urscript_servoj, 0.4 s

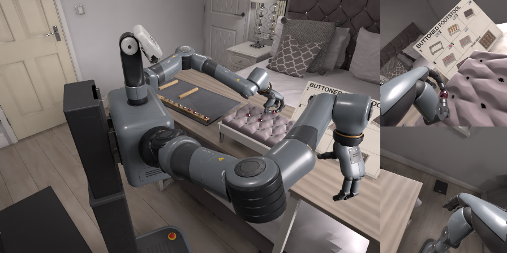R joints 102 100 -90 111 101 -96 120, 515 -393 243, 2 45 -89, 0 -89 -45, 96, tips 17 -13 122, 29 102 125, 6 107 124, -18 107 121. L joints 92 51 -88 99 61 -68 81, 672 63 162, 1 1 -100, -100 -8 -2, 7, tips 17 -30 107, 25 -61 108, 6 -45 64, -14 -43 56. Torso joints 622. Base. Camera -56 -713 767, 31 77 -56, 92 -38 -2
servoj([1.7756, 1.7377, -1.5778, 1.9337, 1.7661, -1.6772, 2.1016]) # right
rq_move(0) # right
set_thumb([0.017, -0.013, 0.122]) # right
set_index([0.029, 0.102, 0.125]) # right
set_middle([0.006, 0.107, 0.124]) # right
set_ring([-0.018, 0.107, 0.121]) # right
servoj([1.6123, 0.8965, -1.5380, 1.7315, 1.0690, -1.1791, 1.4197]) # left
rq_move(237) # left
set_thumb([0.017, -0.030, 0.107]) # left
set_index([0.025, -0.061, 0.108]) # left
set_middle([0.006, -0.045, 0.064]) # left
set_ring([-0.014, -0.043, 0.056]) # left
set_torso([0.622])
set_base([0.000, 0.000, 0.0000])

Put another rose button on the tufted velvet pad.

set_index([0.029, 0.105, 0.123]) # right
servoj([1.6116, 0.8853, -1.5379, 1.7257, 1.0663, -1.1818, 1.4245]) # left
rq_move(255) # left
set_thumb([0.018, -0.036, 0.105]) # left
set_index([0.024, -0.055, 0.105]) # left
set_ring([-0.013, -0.042, 0.056]) # left
set_base([0.000, 0.000, 0.0001])
